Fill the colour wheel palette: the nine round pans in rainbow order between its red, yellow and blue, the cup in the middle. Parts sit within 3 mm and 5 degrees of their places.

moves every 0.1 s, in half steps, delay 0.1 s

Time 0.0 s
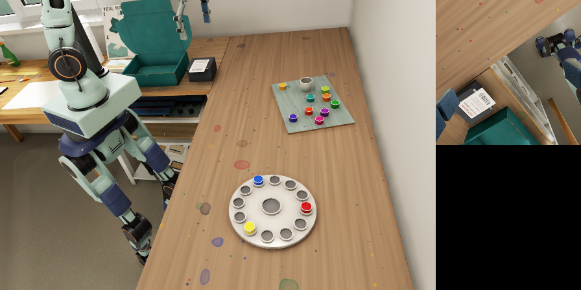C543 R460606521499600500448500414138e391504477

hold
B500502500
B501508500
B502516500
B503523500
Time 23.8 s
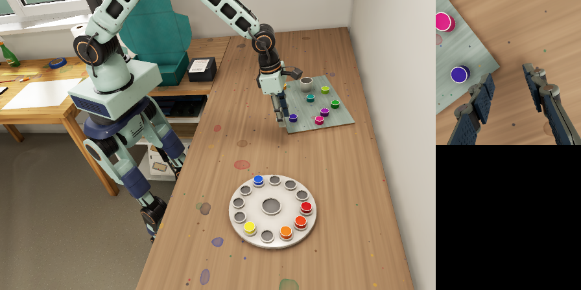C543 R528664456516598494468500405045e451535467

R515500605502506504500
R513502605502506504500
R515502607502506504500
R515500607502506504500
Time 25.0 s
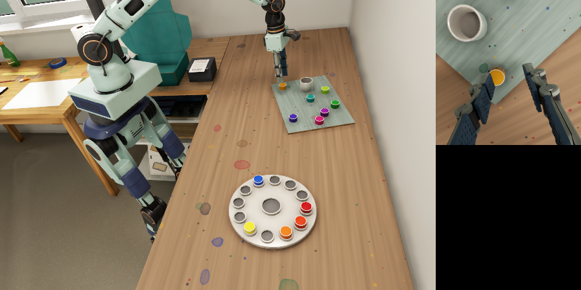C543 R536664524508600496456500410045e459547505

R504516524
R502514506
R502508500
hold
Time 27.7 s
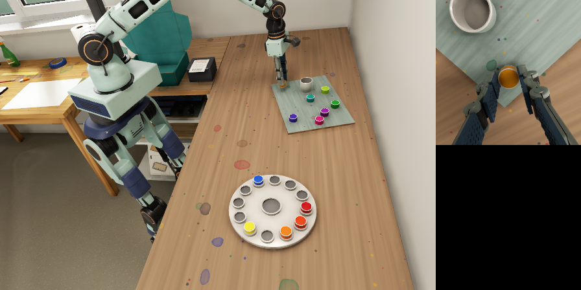C543 R537671527508600496455500411029e461552508

R482474407
R479488393
R479498393
R479500395
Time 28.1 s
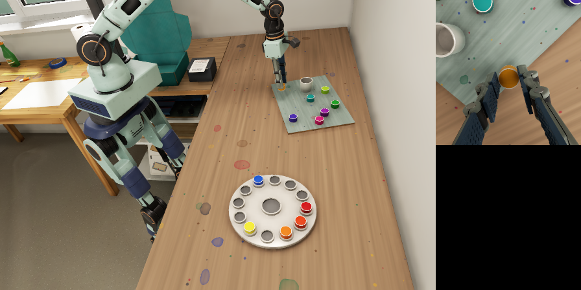C543 R533664508508600496455501411029e458542497

R479500395
R477500393
R477500391
R479500393
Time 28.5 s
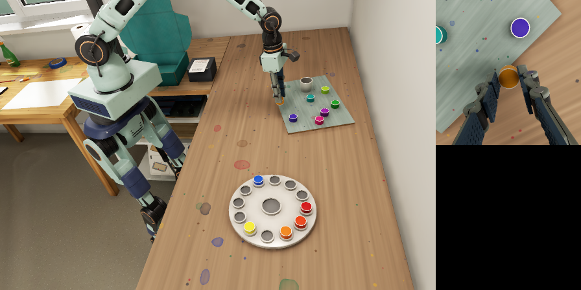C543 R528665485508600496455500411029e456538485

R479500395
R479498393498500500500
R477500391
R477500393
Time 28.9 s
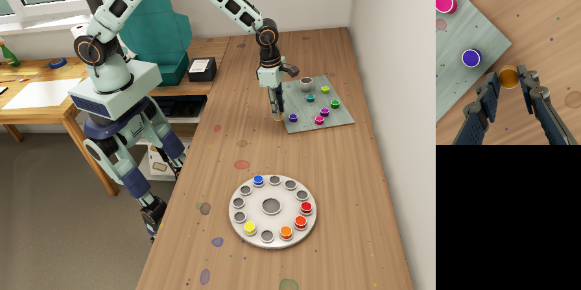C543 R524664461508600496455500411029e453536472

R477500393
R479500393
R479500393
R479500393
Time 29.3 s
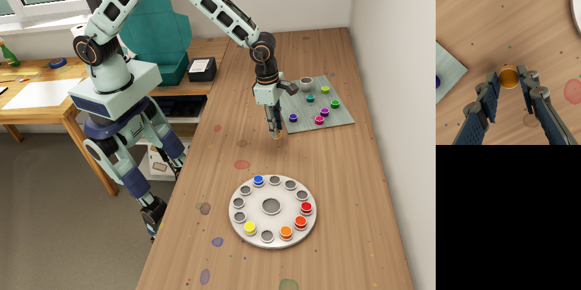C543 R519664438508600496455500411029e450537459

R479500393
R477500393
R477500391498500500500
R477500393
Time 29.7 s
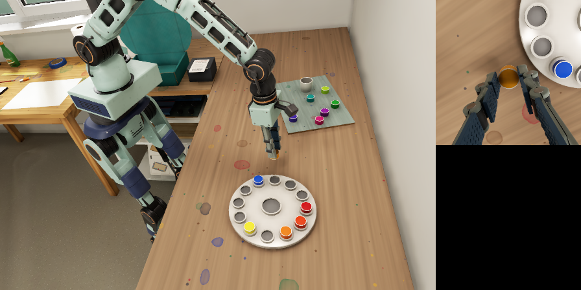C543 R514664415508600497455500411029e446540446

R479500393
R479500393
R479500395
R477500393
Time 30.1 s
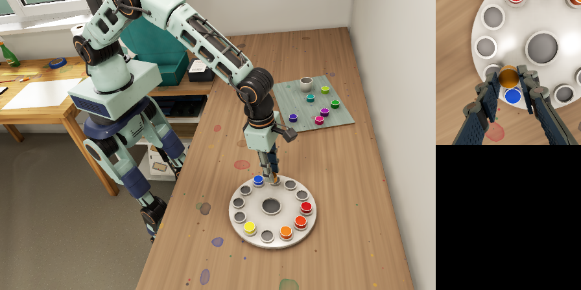C543 R510664391508600496455500411029e443547435

R477500395
R477504395
R479508399
R483518417
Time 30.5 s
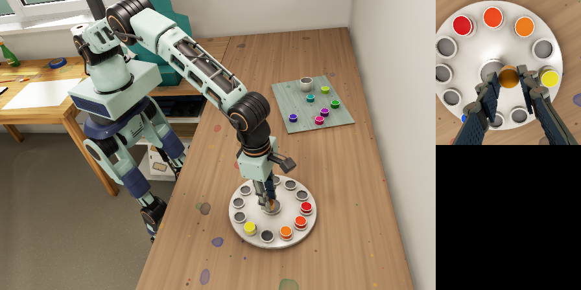C543 R505665368508600497455500411029e440558424

R488526439
R496528468
R499522490
R500512500
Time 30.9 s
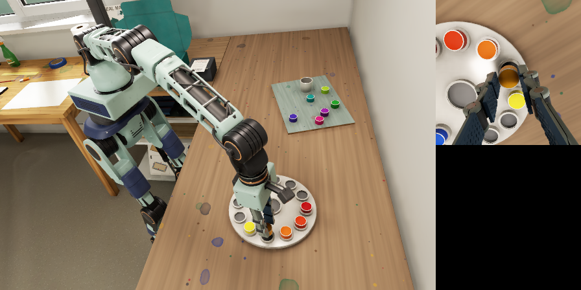C543 R502670355508600497455501411029e439572418

hold
hold
hold
hold
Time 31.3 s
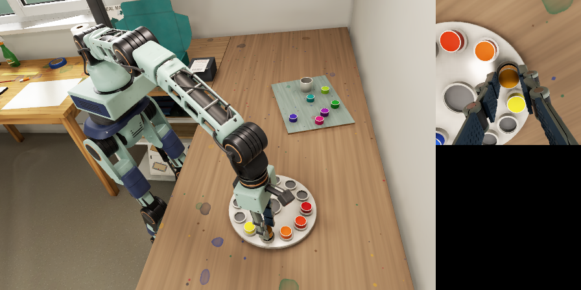C543 R502671355508600496455500411029e439572418

R500504500
R500508500
R500512498
R500510498
R500510500
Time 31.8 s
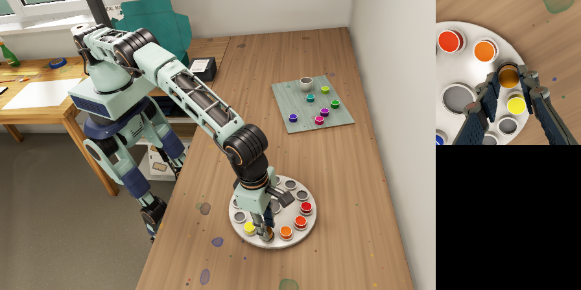C543 R502673355508600496455500411029e439574417

R500510502
R500510500
R500510500
hold
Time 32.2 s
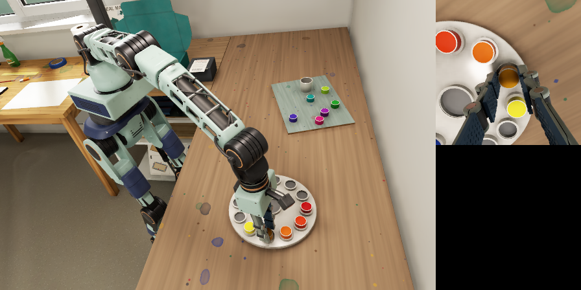C543 R502675355508600496455500411029e439575417

hold
R500500500
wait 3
R500500500500500500510
R500500500500500500508
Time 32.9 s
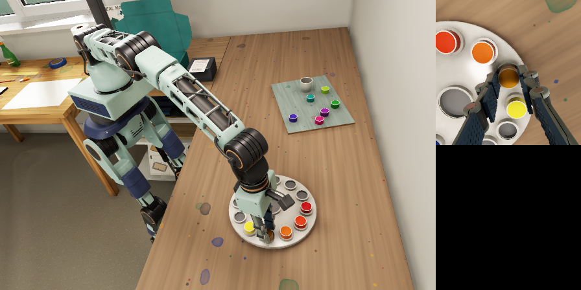C543 R502675355508600496455500411029e439575417

hold
hold
R500496500
R500484500
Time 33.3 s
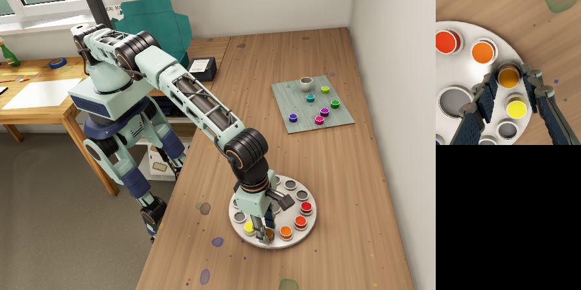C543 R502675355508600496455500411037e439575417

R502470506500500500508
R512454523500498498500
R523450545
R533462570498496496500
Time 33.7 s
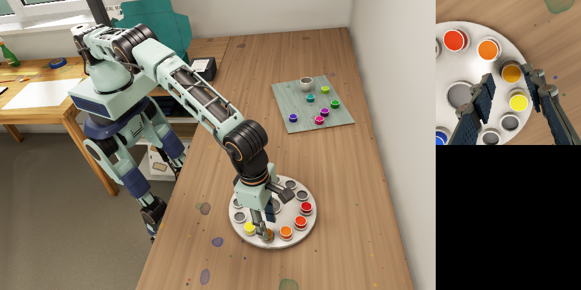C543 R503669357509600496456500410045e439569419

R542478589498494496500
R544490597498496496500
R546496595500496496500
R546500597500494496500
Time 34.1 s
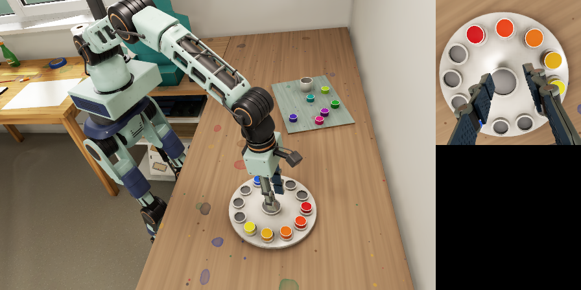C543 R511663374512599494458499409045e441554427

R546500597500494494500
R546500597498496494500
R546500597498496496500
R546500595500496496500
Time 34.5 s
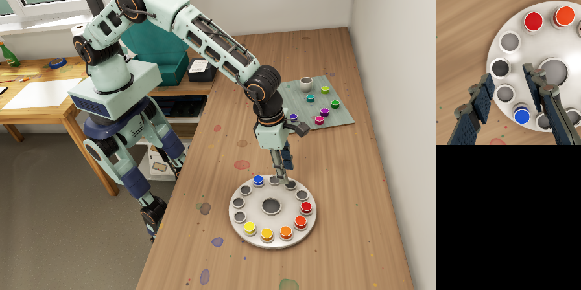C543 R521663395516598493462500408045e446547438

R546500597500496496500
R546498597500494494500
R544500597500494494500
R544500597500496496500
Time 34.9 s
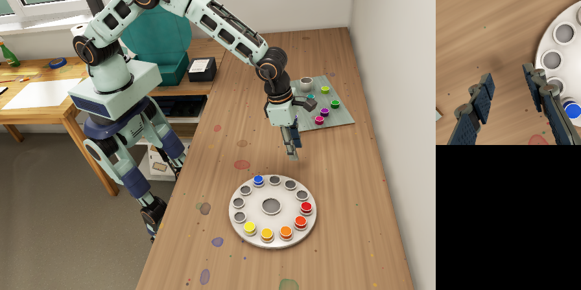C543 R531663416519598493465500406045e451544449

R546500595498496496500
R546500595498496494500
R546500597500494494500
R544498595500494494500
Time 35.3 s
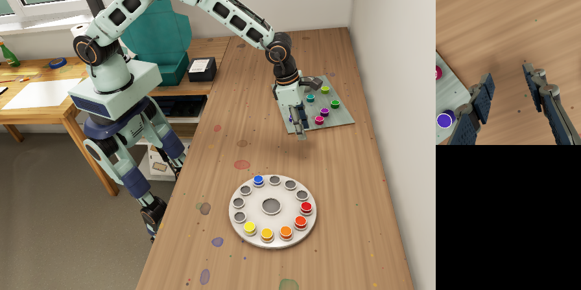C543 R541663437523597492468500405045e456544461

R546500597500496494500
R544500595498496496500
R544500597498496496500
R544500595500496494500
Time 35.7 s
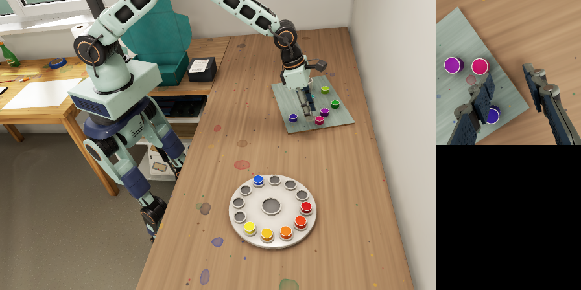C543 R551663458527596492471500404045e460546473

R546500595500494494500
R546500595500494494500
R546500597500496494500
R544500595498496494500
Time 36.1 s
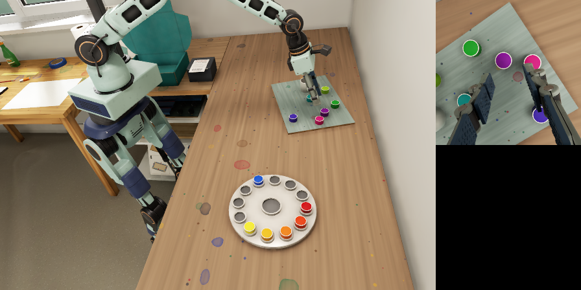C543 R561663479531595492475500403045e464551485

R544500595498496494500
R544502593500496494500
R542504589500496494500
R535508572500496496500
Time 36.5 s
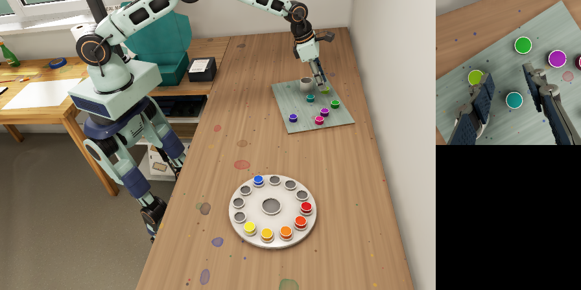C543 R570663500534594492478500403045e467561497

R525512552500496496500
R514516525
R507514508
R502508502
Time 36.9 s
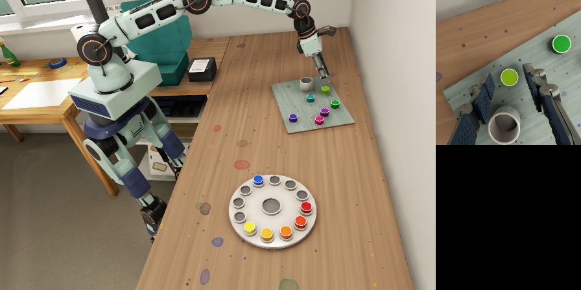C543 R576666512536593492480499402045e469572503

hold
hold
R500500500
R500506500
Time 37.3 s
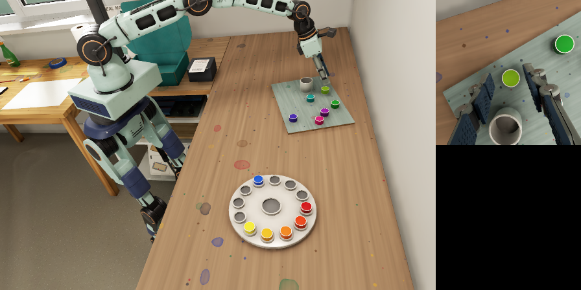C543 R576667512537593492480500402045e469572503

R502520500
R502532500
R502540500
R500536500
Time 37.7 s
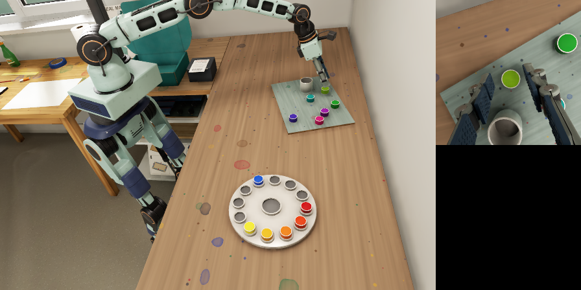C543 R576670512537593492480500402045e469576503

R500524500
R500512500500500500478
hold
R500504500
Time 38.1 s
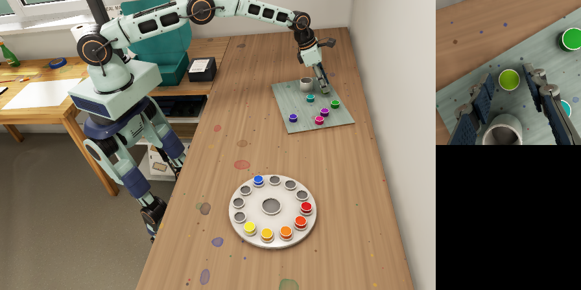C543 R576676512537593492480500402045e470580503

hold
hold
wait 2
R500500500500500500490
hold
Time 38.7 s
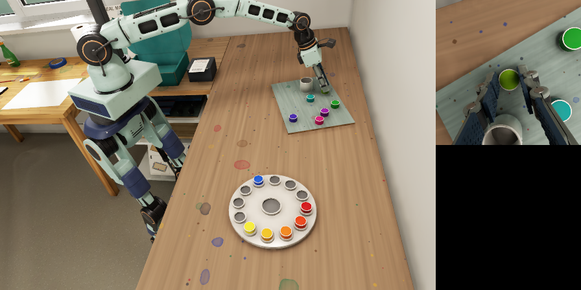C543 R576676512537593492480500402029e470580503

hold
R500486500
R498470496
R487452481500502500500
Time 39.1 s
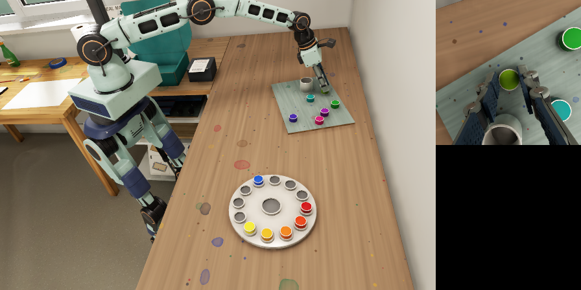C543 R576675512537593492480500402028e470579503

R473450462
R458460437500502500500
R447476417500504502500
R440488408500504502500
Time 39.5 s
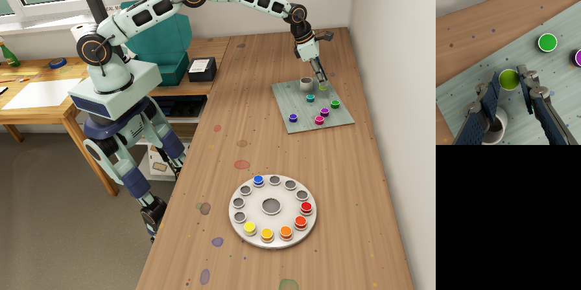C543 R571666504537592492479500402028e467562499

R440496410500504502500
R438502408
R440500408500502502500
R440500408500504502500
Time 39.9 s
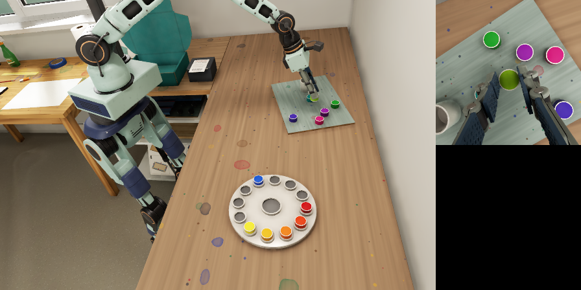C543 R558664484537592491476500403028e461547489

R440500408500504502500
R438500408500504502500
R440500408
R438500406500504500500
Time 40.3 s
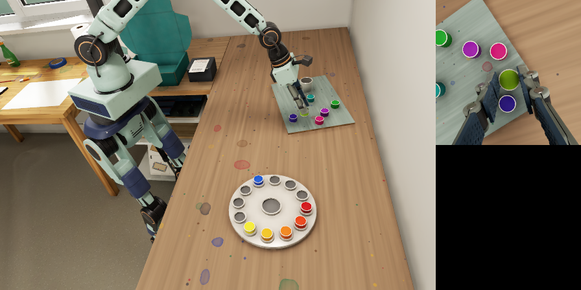C543 R545664464536593490474500404028e456539478

R438502408500504500500
R440500408500504502500
R440500408
R438500406500502502500
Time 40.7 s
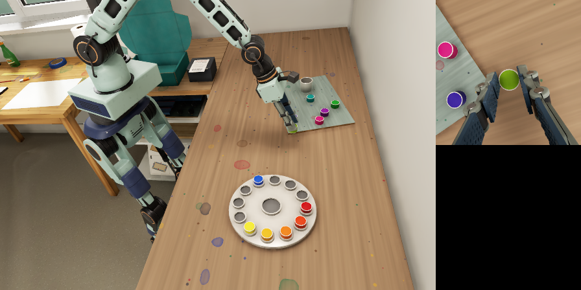C543 R532664444536593489471500404028e449534464

R440500408500504500500
R442500408500504500500
R438500406500504500500
R438500408500504500500
